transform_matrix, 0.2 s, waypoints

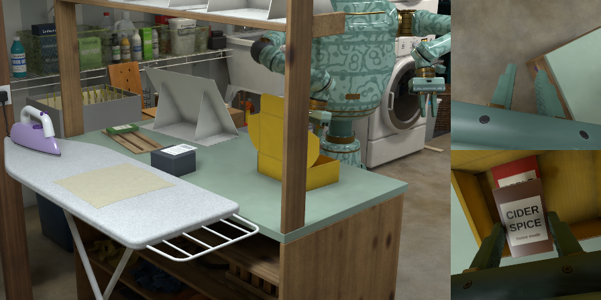R 563 -269 946, 9 -19 -98, -87 -50 2, 54. L 577 137 1044, 45 -2 -89, -3 -100 0, 26. Base. Camera 2641 -756 1614, -95 9 -31, 10 100 0
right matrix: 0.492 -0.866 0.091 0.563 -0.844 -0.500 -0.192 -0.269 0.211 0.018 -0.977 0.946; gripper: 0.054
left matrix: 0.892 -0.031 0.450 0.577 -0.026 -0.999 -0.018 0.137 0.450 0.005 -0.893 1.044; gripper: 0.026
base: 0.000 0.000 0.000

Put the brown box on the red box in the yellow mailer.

right matrix: 0.492 -0.865 0.097 0.568 -0.844 -0.501 -0.191 -0.266 0.214 0.012 -0.977 0.942; gripper: 0.048
left matrix: 0.893 -0.032 0.450 0.577 -0.026 -0.999 -0.019 0.137 0.450 0.005 -0.893 1.044
